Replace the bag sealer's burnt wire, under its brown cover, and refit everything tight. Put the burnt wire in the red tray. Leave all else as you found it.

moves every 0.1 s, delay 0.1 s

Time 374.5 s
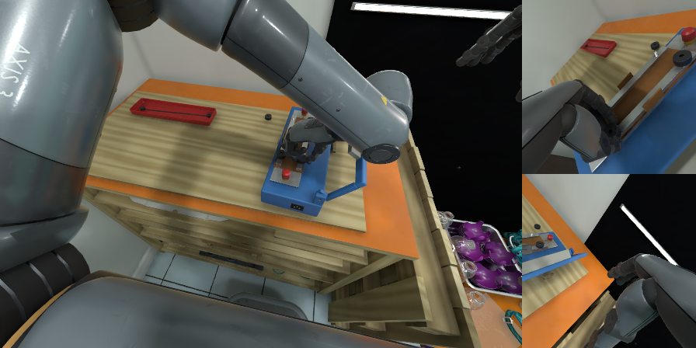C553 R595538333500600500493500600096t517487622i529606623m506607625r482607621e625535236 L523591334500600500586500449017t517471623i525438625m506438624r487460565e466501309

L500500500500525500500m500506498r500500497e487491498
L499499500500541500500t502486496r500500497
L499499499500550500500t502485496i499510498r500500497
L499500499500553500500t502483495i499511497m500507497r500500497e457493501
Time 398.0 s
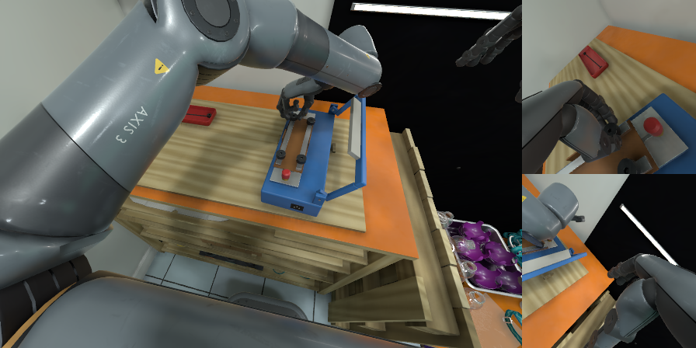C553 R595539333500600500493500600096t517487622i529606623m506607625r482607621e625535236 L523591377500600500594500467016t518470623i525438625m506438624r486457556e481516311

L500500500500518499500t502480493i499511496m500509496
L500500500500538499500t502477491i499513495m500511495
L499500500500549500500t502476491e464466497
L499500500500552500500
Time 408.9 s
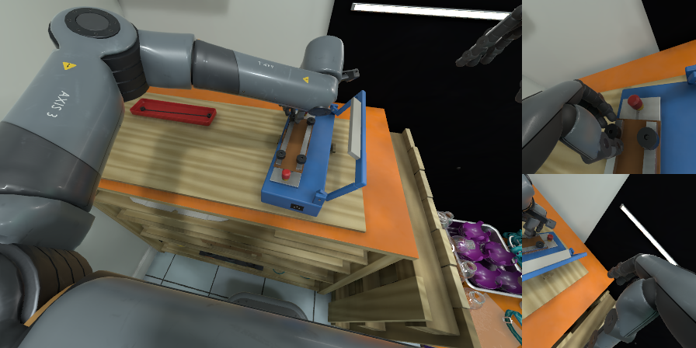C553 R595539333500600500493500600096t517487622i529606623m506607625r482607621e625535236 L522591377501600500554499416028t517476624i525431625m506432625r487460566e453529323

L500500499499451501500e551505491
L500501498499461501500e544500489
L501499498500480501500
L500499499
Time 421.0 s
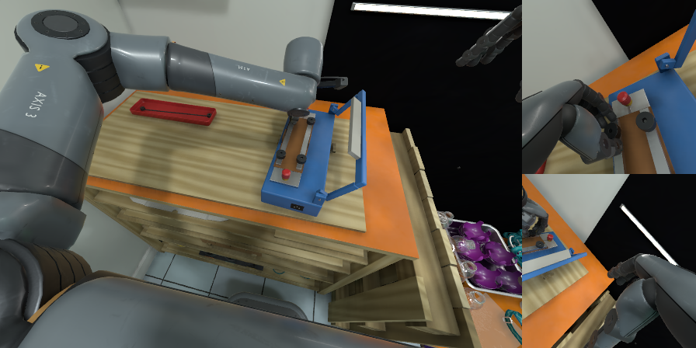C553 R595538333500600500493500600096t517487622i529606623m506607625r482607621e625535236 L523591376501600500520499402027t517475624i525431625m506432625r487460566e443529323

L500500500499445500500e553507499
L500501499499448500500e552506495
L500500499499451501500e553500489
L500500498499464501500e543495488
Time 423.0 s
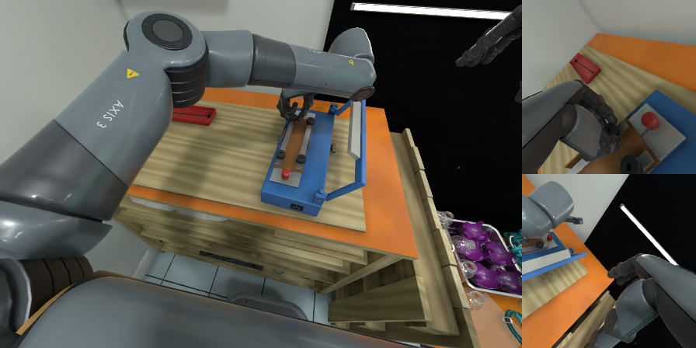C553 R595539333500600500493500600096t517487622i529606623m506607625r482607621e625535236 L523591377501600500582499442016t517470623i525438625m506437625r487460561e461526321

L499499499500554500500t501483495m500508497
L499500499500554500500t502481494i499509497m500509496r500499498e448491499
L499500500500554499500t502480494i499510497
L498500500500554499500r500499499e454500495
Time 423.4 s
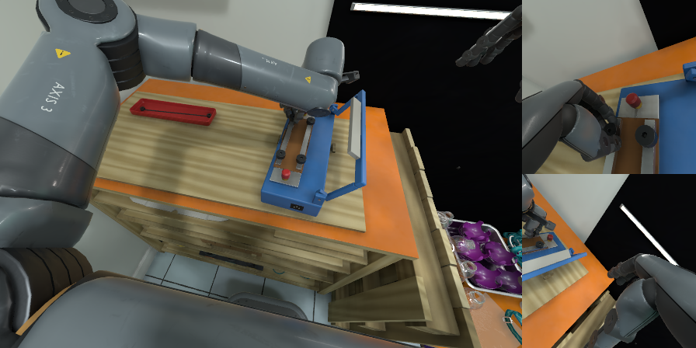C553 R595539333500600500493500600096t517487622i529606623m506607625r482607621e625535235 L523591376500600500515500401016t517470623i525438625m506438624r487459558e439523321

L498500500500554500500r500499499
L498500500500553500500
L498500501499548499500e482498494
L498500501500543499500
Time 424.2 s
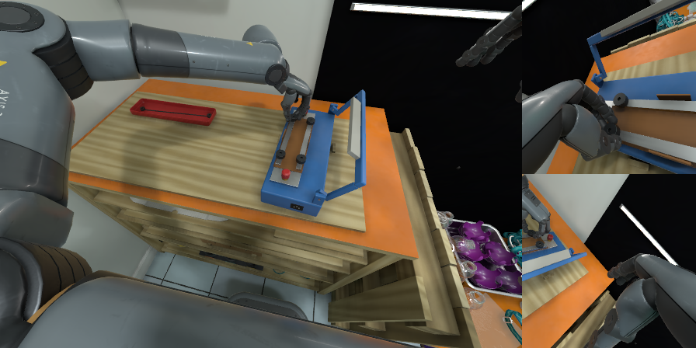C553 R595538333500600500493500600096t517487622i529606623m506607625r482607621e625535236 L522591376500600501405500469016t517470624i525438625m506437624r487458557e426534321

L499500502499547500500t500481494m500510496r500499499
L499500502499551500500
L499500502499550500500
L499500502499544500500
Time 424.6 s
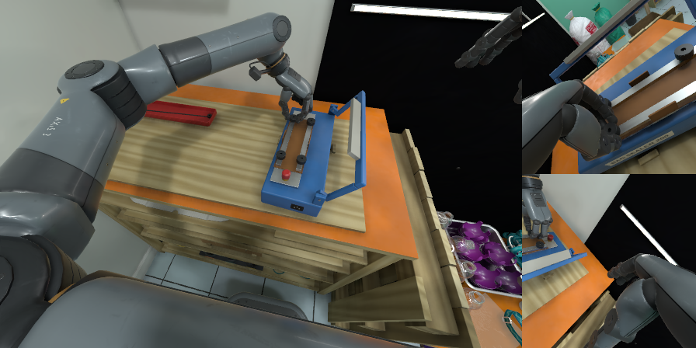C553 R595539333500600500493500600096t517487622i529606623m506607625r482607621e625535236 L522591376500600501408500539016t517470623i525438625m506437625r486457556e444545325

L500500501499529500500
hold
hold
hold
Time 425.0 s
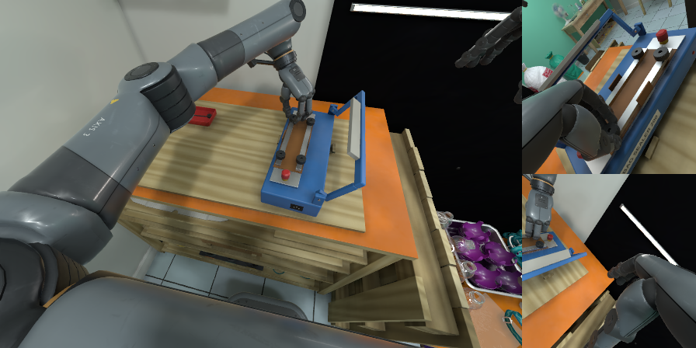C553 R595539333500600500493500600096t517487622i529606623m506607625r482607621e625535235 L522591376501600500427500568016t517469623i525438625m506437625r486457556e456544324

Lt500485495i499509497m500509497
L500499501500499500500t500494499i500504499m500504499
L500499501500498500500t500501500i500499500m500499500
L500499501500495500500t500501500i500499500
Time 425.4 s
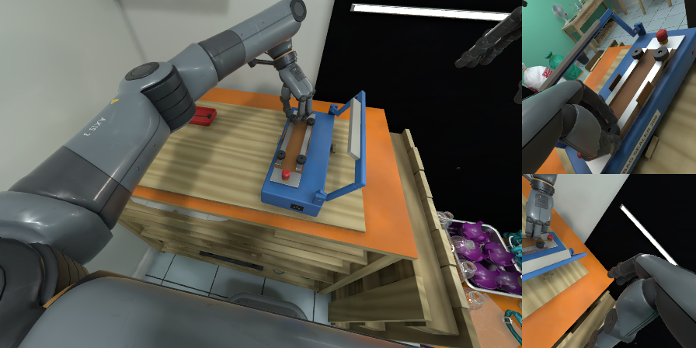C553 R595539333500600500493500600096t517487622i529606623m506607625r482607621e625535235 L522591376501600501427500568017t517470624i525437625m506437625r486457556e455544325

L500500501499481500500t500501500i500498500m500498500
L500500500499465500500t500502500i500498500e449501502
L499500499499454500500t500504500i500496500m500496500r500500501
L499500499499449500500i500496499r500501505e447488493
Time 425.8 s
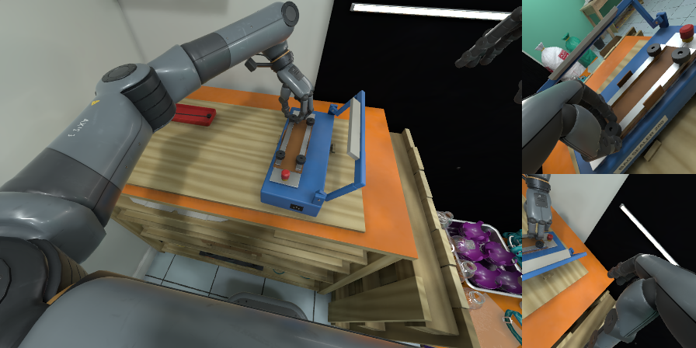C553 R595539333500600500493500600096t517487622i529606623m506607625r482607621e625535235 L522591377500600501411500545021t517472624i525434626m506435625r486457556e443545325

L500500498500451499500t500502500e460478492
L501500498500455499500i500499499m500499499r500501505
L501500499499458499500i500501500r500501505
L501500500500459499500r500501505e491479494
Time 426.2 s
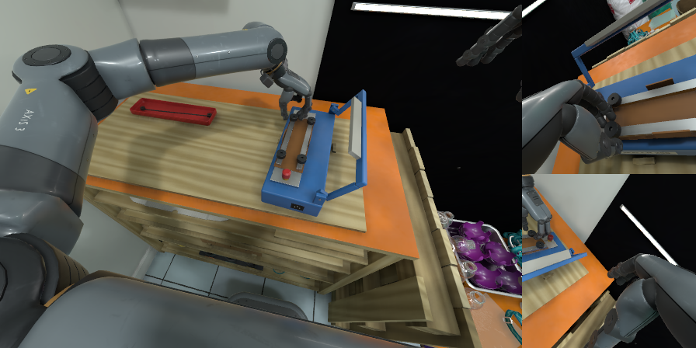C553 R595538333500600500493500600096t517487622i529606623m506607625r482607621e625535236 L522590376500600500406500467028t517475624i526430624m506431625r487458562e424535321

L501501500500459500500r500501504e501480497
L501500499500457500500
L501500500500453500500
L501500501500450500500e525496506
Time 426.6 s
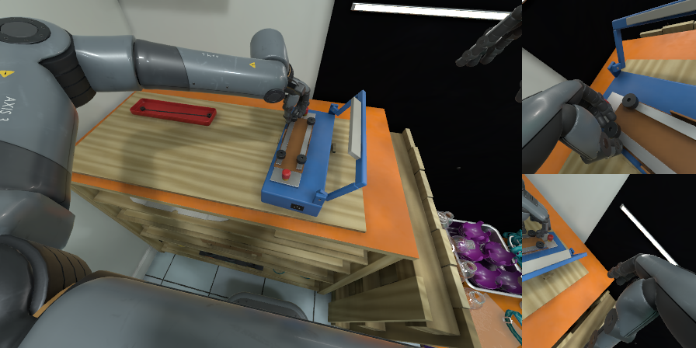C553 R595539333500600500493500600096t517487622i529606623m506607625r482607621e625535236 L522591376500600499437499423028t517475624i525431625m506431624r487459566e425530320

L501500501500447500500
L501499501501446500500e542499507
L501500501501445500500
L500500501500444501500e553503502
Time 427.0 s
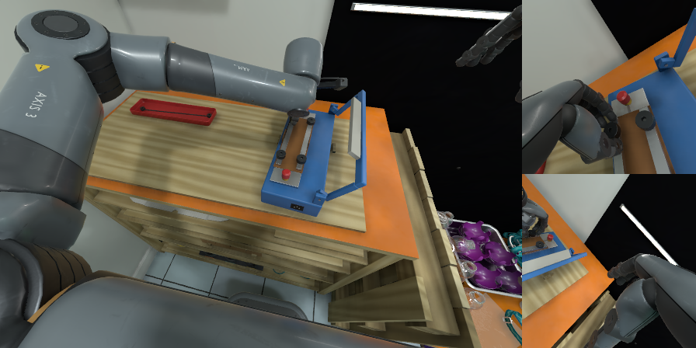C553 R595539333500600500493500600096t517487622i529606623m506607625r482607621e625535236 L523591376501600499509499400028t517475624i525431625m506431624r487459567e438529323

L500500500499445501500
L500500499499448501500
L500501499499452501500e551504490
L500501499499464501500e541497488
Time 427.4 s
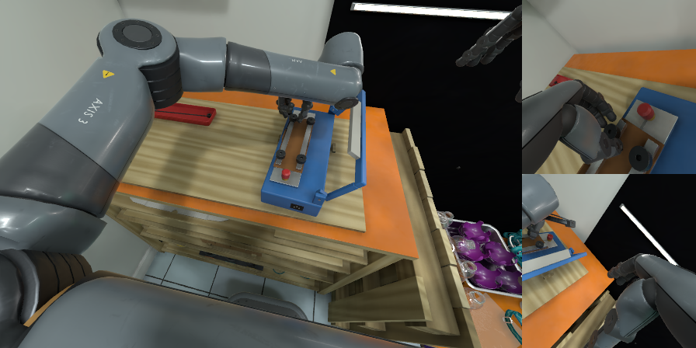C553 R595539333500600500493500600096t517487622i529606623m506607625r482607621e625535236 L522591377501600500584499446028t517475624i525431625m506431624r487459567e465532321

L501498499500483500500
hold
hold
hold
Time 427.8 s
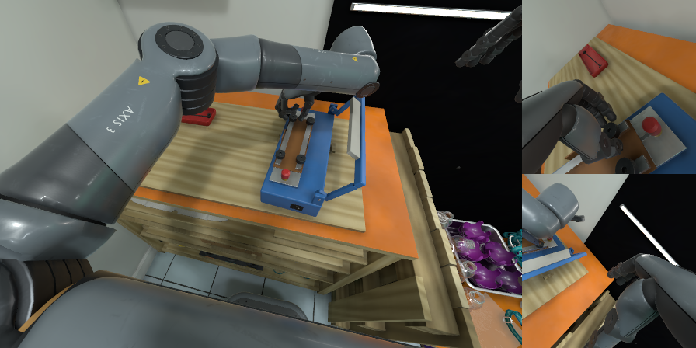C553 R595539333500600500493500600096t517487622i529606623m506607625r482607621e625535236 L523591377501600500595499468028t517475624i525431625m506431624r487459567e470531320

Lt500494500i499505500m500504500
hold
Lt500495500i499506500m500504501
Lt500500499i499506500m500504501
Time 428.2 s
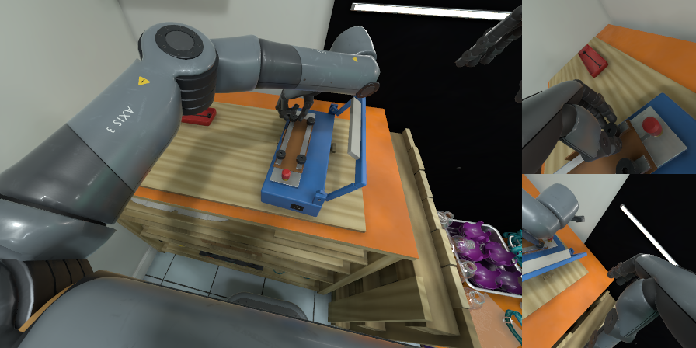C553 R595539333500600500493500600096t517487622i529606623m506607625r482607621e625535235 L523591377501600500594499467021t517472624i525435625m506434624r487459567e470531320

Li500501500m500505500
Li500500499m500506499
L500500499t501491498i500506498m500503498
Lt502481495i499511497m500506497r500500497
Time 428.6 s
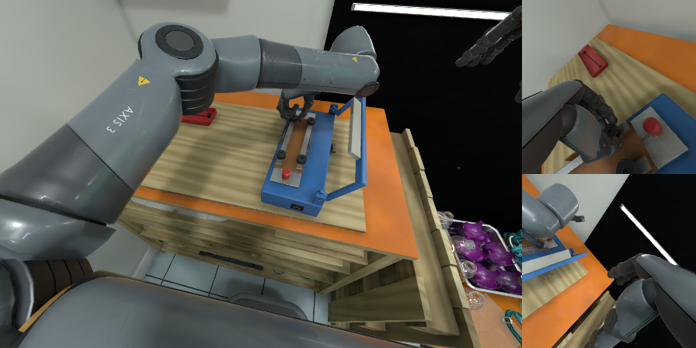C553 R595539333500600500493500600096t517487622i529606623m506607625r482607621e625535235 L523591377501600500594499467019t516473623i525437625m506438625r487459567e470531320

Lt502478494i499512497m500508496
Lt503477493i499513496m500510496r500500497
L500500500500507500500r500500497
L499500500500519500500i499514495r500500497
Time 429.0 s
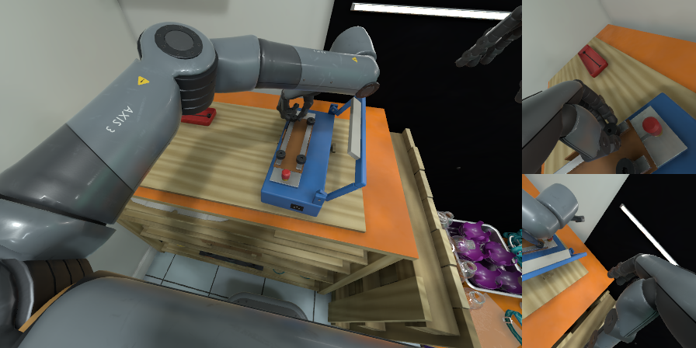C553 R595539333500600500493500600096t517487622i529606623m506607625r482607621e625535235 L523591377501600500594499466015t516469623i525438625m506438624r487459563e469531320

L499500500500533500500r500500497e469484505
L499500500500545500500
L500500500500552500500t502476491m500510495r500499497
L499500500500554499500t503473490i499516495m500512495e448491501
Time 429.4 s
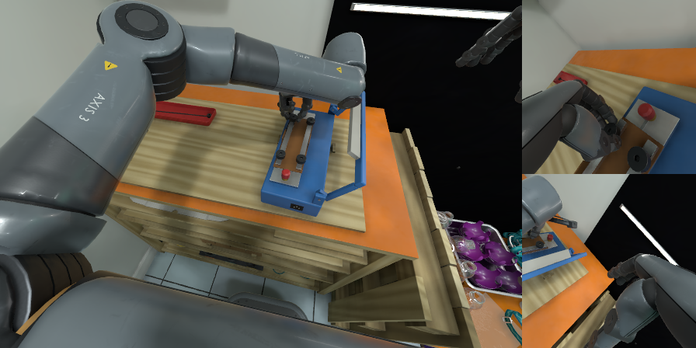C553 R595539333500600500493500600096t517487622i529606623m506607625r482607621e625535236 L523591377500600500562500422015t517470623i525438625m506439624r487459560e452525322

L499500500500555499500t503470488i499517494m500513494r500499498
L499500500500554500500t503469487i499518493r500499498
L499500500500554500500m500513493e458501494
L499500500499554500500r500499499
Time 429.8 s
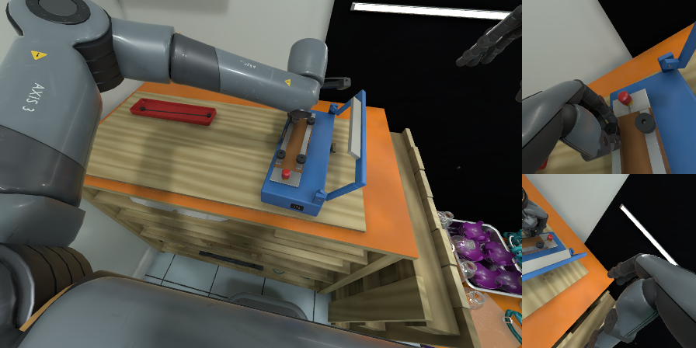C553 R595538333500600500493500600096t517487622i529606623m506607625r482607621e625535236 L523591376500600500484500401014t517469623i525438625m506439624r487458557e432524321

L498500500499550499500e478498494
L498500501500543499500
L499500501500539499500
L499500501500537500500
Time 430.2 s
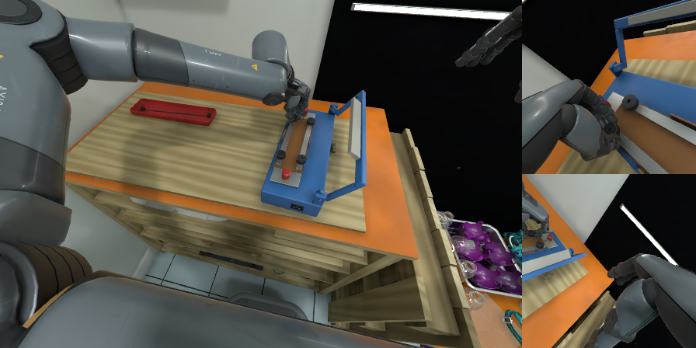C553 R595539333500600500493500600096t517487622i529606623m506607625r482607621e625535235 L523591376500600500423500437014t516469623i525438625m506438624r486457556e425525319

L499500502500536500500e502528507
L499500501499537500500e506542509
L499500502499543500500e520547511
L499500502499549500500t504471488m500514494
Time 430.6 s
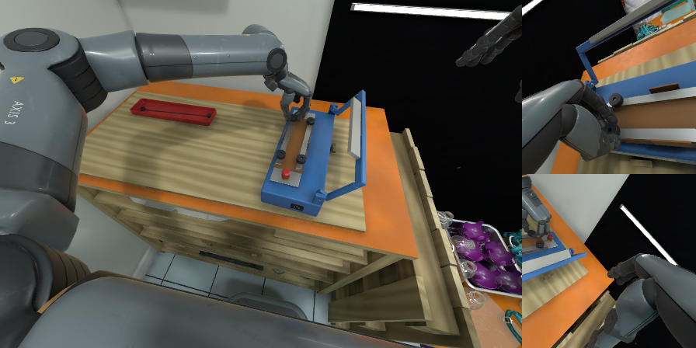C553 R595539333500600500493500600096t517487622i529606623m506607625r482607621e625535236 L522591376500600500402500481014t516469623i525438625m506438624r486457556e426535322

L499500501499546500500t503472488i499518493m500513494
L500500501499537500500t502471488i498519493m500514494
L499500500499524500500t500471488m500513494
L499500499m500512494
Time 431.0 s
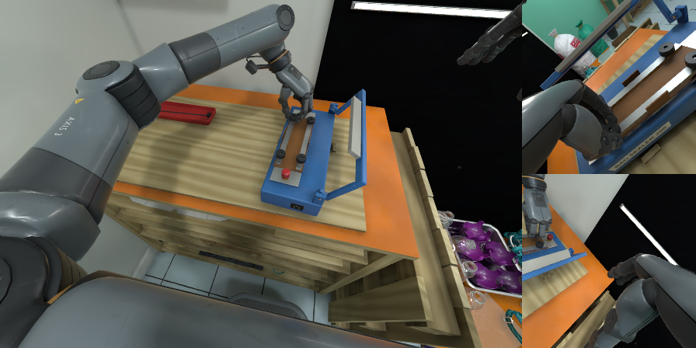C553 R595538333500600500493500600096t517487622i529606623m506607625r482607621e625535236 L522590376501600500412500548014t521469623i525437625m506440624r486457556e445545325

Lt498471487i498520492
hold
Lt498474490i499518494m500511495
Lt499488497i499508498m500505498
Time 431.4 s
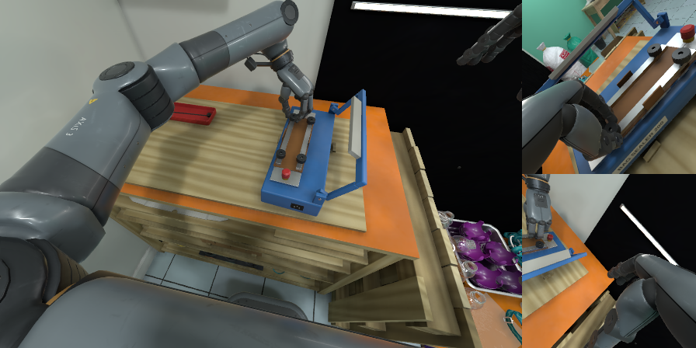C553 R595538333500600500493500600096t517487622i529606623m506607625r482607621e625535236 L522590376501600500414501551013t520468623i525437625m506439624r486457556e446545325

Lt501500500i500499500m500500499
Lt500501500m500499500
Lt500501500i500499500m500499500
Lt499502500i500499500m500498500
Lt499504500i500497500m500496500
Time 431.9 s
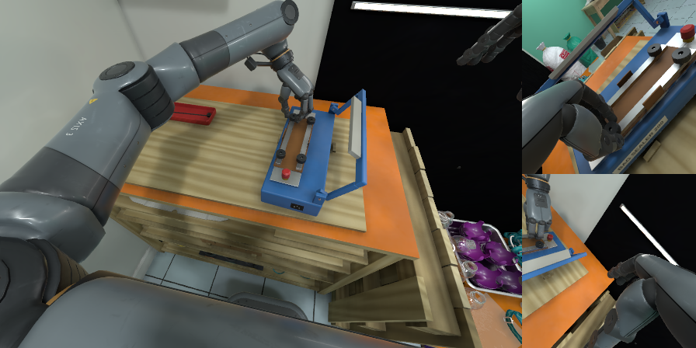C553 R595538333500600500493500600096t517487622i529606623m506607625r482607621e625535236 L522590376501600500414500551018t521471624i525435626m506438624r486457556e446544325

Lt498510500i501491499m500489500r500502504
Lt497514500i501486499m500482500r500501505
Lt497512500r500500506
Lm500486500r500501506
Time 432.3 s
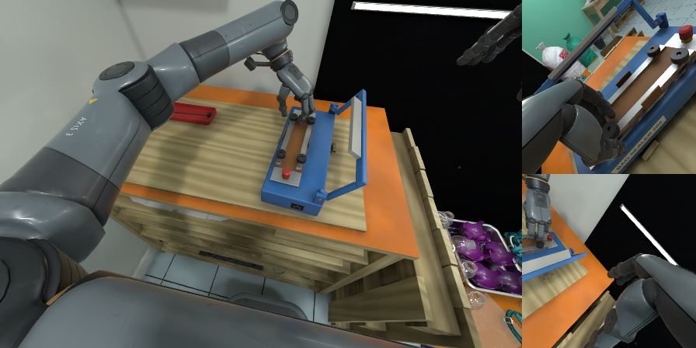C553 R595538333500600500493500600096t517487622i529606623m506607625r482607621e625535236 L522590376500600500414500551040t519482624i526423625m506428624r487458560e447545325

Lm500488500
R502500499 L504501498500501500500m500489501r500501503
Lm500491501
Lm500491501r500500501
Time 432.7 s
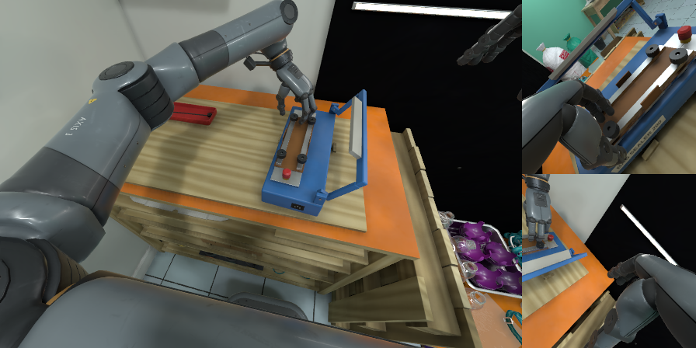C553 R595538333500600500493500600096t517487622i529606623m506607625r482607621e625535236 L522590377501600500414501552050t517487624i527420625m506421623r487460566e447544325

L503495499
L503487499500499501500m500490502
L499479498500493501500
R500500500 L490475498500484500500m500501501
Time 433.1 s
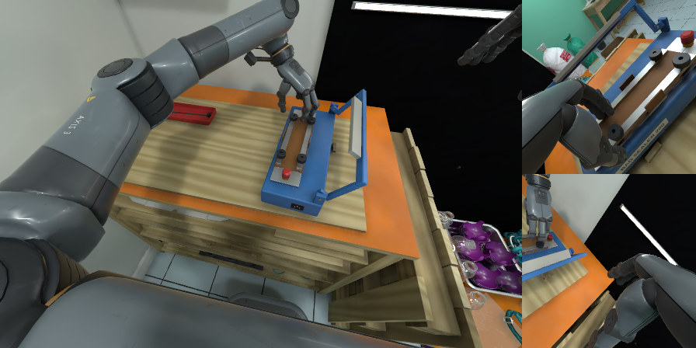C553 R595538333500600500493500600096t517487622i529606623m506607625r482607621e625535236 L522585376500600500412500548055t517487624i527420625m506412625r487460566e444542325

L481472498500474500500m500507500
L474468497500466500500m500507499e444479488
R498499500 L471466495500462500500m500505499e443475482
L471466494500460499500e449474478
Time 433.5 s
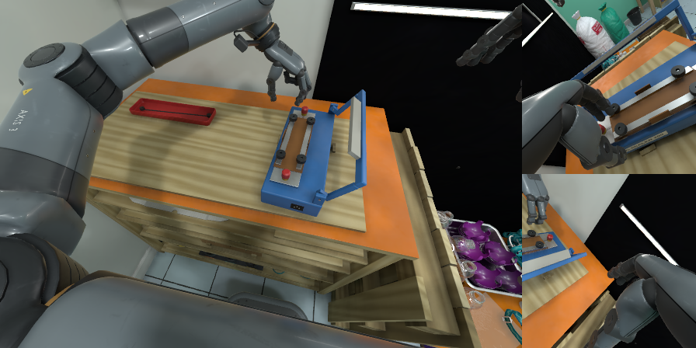C553 R595539333500600500493500600096t517487622i529606623m506607625r482607621e625535235 L512572375500600501400500502051t517487624i527420625m506419624r487460566e422535320

L474469494499462499500
R501500499 L477471494499466500500
L482478496499473500500
L487485498500481500500
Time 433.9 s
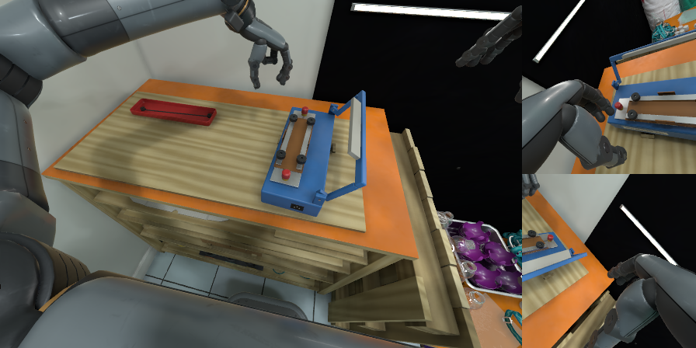C553 R595539333500600500493500600096t517487622i529606623m506607625r482607621e625535235 L501560373500600500412500452051t517487624i527420625m506420624r487460566e408526311

L493492499500489500500
hold
L500500500
hold
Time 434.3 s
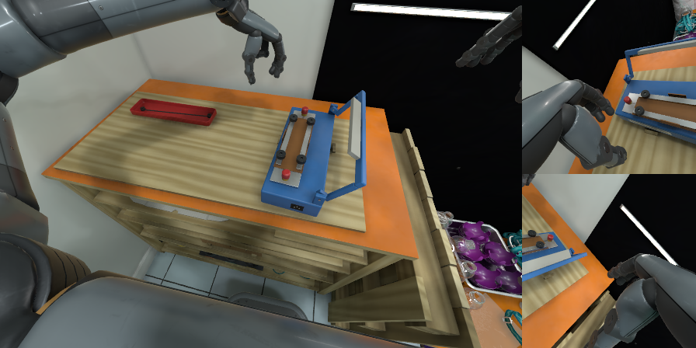C553 R595539333500600500493500600096t517487622i529606623m506607625r482607621e625535235 L499558372501600500417501444051t517487624i527420625m506420624r487460566e406525309

R500500500
hold
hold
hold
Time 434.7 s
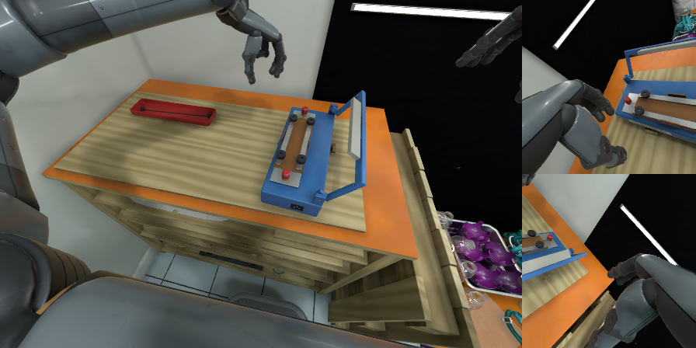C553 R595539333500600500493500600096t517487622i529606623m506607625r482607621e625535235 L499558372500600500417500444051t517487624i527420625m506420624r487460566e406525309

hold
hold
hold
hold
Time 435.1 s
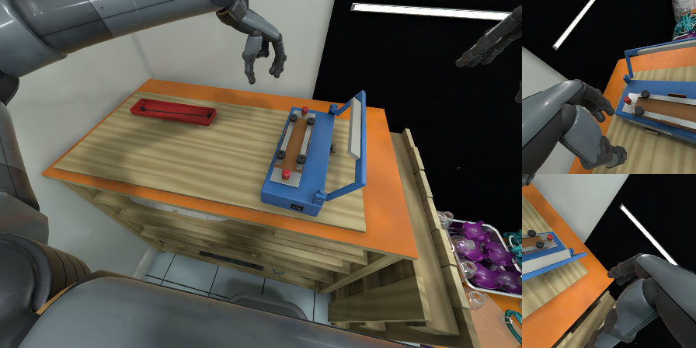C553 R595539333500600500493500600096t517487622i529606623m506607625r482607621e625535235 L499558372500600500417500444051t517487624i527420625m506420624r487460566e406525309

done
